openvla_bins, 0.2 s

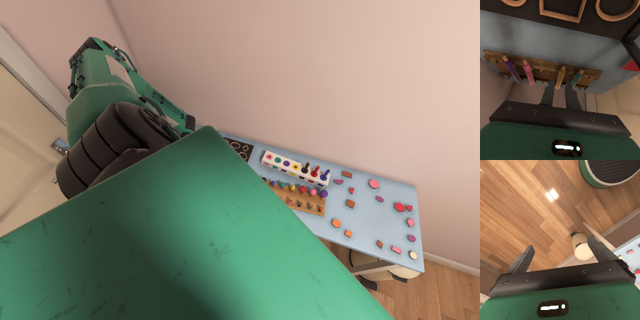R 625 575 352, 0 54 84, -62 -66 43, 110. L -331 -83 1015, -54 28 79, -34 79 -51, 22. Base. Head 52 57. Camera 864, 0 -54 -84

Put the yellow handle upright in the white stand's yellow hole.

128 128 128 128 128 128 255 124 130 133 128 128 128 50 128 128 128 128 128
